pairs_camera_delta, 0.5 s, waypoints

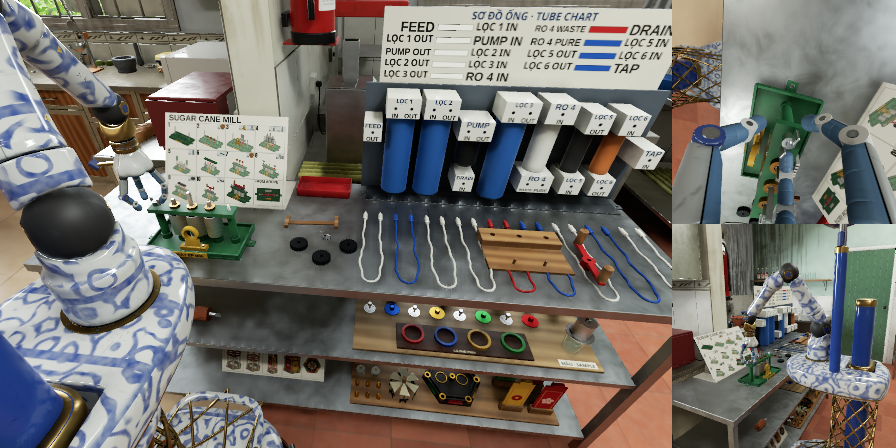R -518 -66 942, 1 80 60, 36 -56 74, 49, tips 0 -31 147, 27 15 147, -29 20 147. Base. Camera 649, 0 -80 -59

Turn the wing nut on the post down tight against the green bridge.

position x=-11 y=+7 z=-9 rotation rx=+0.0 ry=+0.1 rz=+0.1 grip=-3 thumb thumb_x=+0 thumb_y=-1 thumb_z=+0 index index_x=+0 index_y=+0 index_z=+0 middle middle_x=+0 middle_y=-9 middle_z=-1 | base forward=+0 left=+0 turn_left=+0.0
